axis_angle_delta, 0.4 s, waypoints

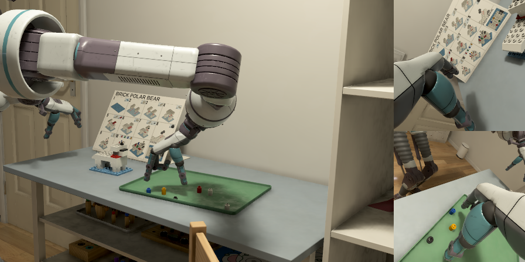R 470 -406 62, 0 0 -100, -13 99 0, 76, tips 22 -8 153, 22 123 155, 9 54 93. L 680 148 142, 40 26 -88, -84 48 -24, 119, tips 22 14 152, 30 -130 154, 6 -130 154. Camera -1048 -1081 567, 92 34 -20, 35 -94 3

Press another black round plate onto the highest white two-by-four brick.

right position: -1.7 -4.5 0.2; rotation: 0.00 0.01 -1.00 12.1; gripper: 5.3; thumb: -0.1 1.7 0.0; index: -0.1 -1.7 0.0; middle: 0.0 0.0 0.0
left position: 0.0 0.0 0.0
